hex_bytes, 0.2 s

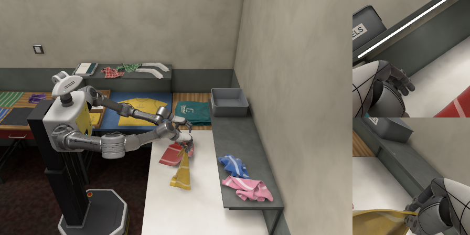R 57 1131 1182, 8 100 3, 94 -9 34, 0, tips 19 54 131, 28 65 138, 3 49 134, -11 49 131. L 68 1329 1570, 35 93 -11, -93 36 8, 59, tips 13 -14 134, 25 -89 135, 6 -89 135, -11 -90 131. Base. Camera 1485, 0 61 80, 100 0 0

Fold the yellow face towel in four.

7EC7D37A3800800800FFE8008008008008008008008008008008008009768A16E48AF87A6F46C6800800800800800800800800800800800800800800800
